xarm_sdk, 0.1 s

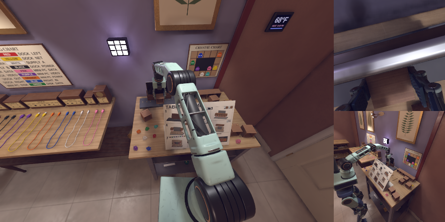R 715 218 88, 14 3 -99, 16 -99 0, 65. Base. Camera -1 137 705, 67 2 -74, 3 -100 0
arm.set_servo_cartesian([715.2, 217.8, 88.4, -179.8, -8.1, 9.1])
arm.set_gripper_position(399)
base.move(0.0, 0.0, 0.0)

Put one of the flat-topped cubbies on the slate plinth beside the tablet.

arm.set_servo_cartesian([715.2, 217.8, 83.4, -179.8, -8.1, 9.6])
arm.set_gripper_position(339)
